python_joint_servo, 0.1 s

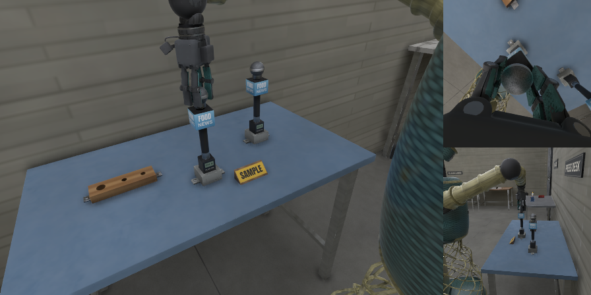R joints 117 28 70 109 -69 -77 -120, 664 3 279, 0 0 -100, 23 -97 0, 46. Torso joints 595. Base. Camera 167 455 526, 58 -62 -53, -75 -66 -6
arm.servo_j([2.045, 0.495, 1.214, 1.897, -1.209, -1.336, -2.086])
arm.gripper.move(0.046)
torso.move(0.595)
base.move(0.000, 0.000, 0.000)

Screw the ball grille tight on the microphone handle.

arm.servo_j([2.087, 0.481, 1.164, 1.897, -1.179, -1.298, -1.640])
arm.gripper.move(0.035)
